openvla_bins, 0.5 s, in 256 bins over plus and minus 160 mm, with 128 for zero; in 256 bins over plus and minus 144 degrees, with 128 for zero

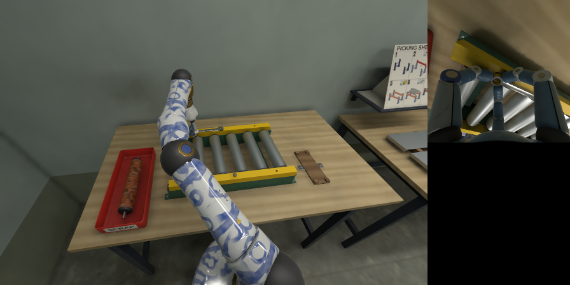R -112 -45 794, 0 71 70, 98 -13 12, 19, tips 0 -20 132, 13 7 132, -17 8 132. Base. Camera 619, 0 -71 -70

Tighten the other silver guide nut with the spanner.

119 129 126 128 128 128 31 128 128 128 128 128 128 129 128 128 128 128 128
